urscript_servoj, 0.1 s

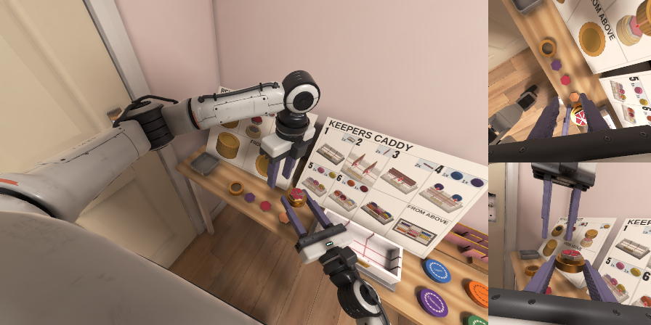R joints -4 22 -36 106 -61 5 -104, 472 10 127, 73 68 0, 68 -73 -1, 59. L joints 76 20 -72 89 76 -103 124, 478 68 182, 0 0 -100, 85 -52 0, 47. Torso joints 383. Base. Camera 143 32 592, 63 28 -73, 40 -92 0
servoj([-0.0744, 0.3893, -0.6231, 1.8420, -1.0593, 0.0787, -1.8105]) # right
rq_move(138) # right
servoj([1.3245, 0.3448, -1.2587, 1.5606, 1.3279, -1.7928, 2.1727]) # left
rq_move(160) # left
set_torso([0.383])
set_base([0.000, 0.000, 0.0000])

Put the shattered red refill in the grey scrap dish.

servoj([-0.0723, 0.3921, -0.6263, 1.8446, -1.0590, 0.0754, -1.8086]) # right
rq_move(164) # right
servoj([1.3343, 0.2353, -1.2995, 1.5038, 1.3207, -1.7636, 2.1330]) # left
set_base([0.000, 0.000, -0.0001])
